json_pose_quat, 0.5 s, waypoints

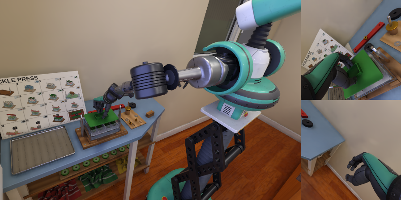R 447 -217 154, 0 0 -100, 98 18 0, 18, tips 15 30 125, 24 63 125, 6 63 126, -10 40 66, -21 39 60. L 434 470 136, 1 22 -98, -100 8 0, 33, tips 15 -22 124, 24 -70 125, 6 -70 125, -10 -43 56, -22 -41 51. Base. Camera -253 808 718, 60 -61 -52, -63 -76 15
{"right": {"position": [0.447, -0.217, 0.154], "rotation": [0.000, 0.639, 0.769, -0.001], "gripper": 0.018, "thumb": [0.015, 0.030, 0.125], "index": [0.024, 0.063, 0.125], "middle": [0.006, 0.063, 0.126], "ring": [-0.010, 0.040, 0.066], "little": [-0.021, 0.039, 0.060]}, "left": {"position": [0.434, 0.470, 0.136], "rotation": [0.079, -0.674, 0.730, 0.076], "gripper": 0.033, "thumb": [0.015, -0.022, 0.124], "index": [0.024, -0.070, 0.125], "middle": [0.006, -0.070, 0.125], "ring": [-0.010, -0.043, 0.056], "little": [-0.022, -0.041, 0.051]}, "base": [0.000, 0.000, 0.000]}

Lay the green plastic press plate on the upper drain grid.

{"right": {"middle": [0.006, 0.064, 0.125]}, "left": {"position": [0.428, 0.467, 0.130], "rotation": [0.078, -0.680, 0.724, 0.081], "gripper": 0.018, "thumb": [0.017, -0.045, 0.118], "index": [0.023, -0.058, 0.122], "middle": [0.006, -0.061, 0.122], "ring": [-0.010, -0.042, 0.056], "little": [-0.021, -0.041, 0.052]}}
